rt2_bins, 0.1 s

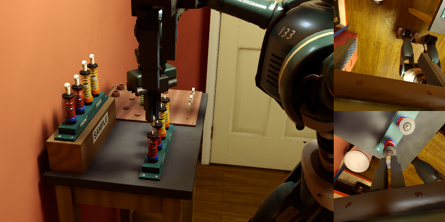R 403 45 147, 0 -1 -100, -68 -73 1, 7. L 316 366 388, 0 0 -100, 0 -100 0, 110. Base. Camera 218 835 547, 17 -89 -43, -98 -19 1

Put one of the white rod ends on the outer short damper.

0 128 128 124 128 128 128 255 128 128 128 128 128 128 0 128 128 128
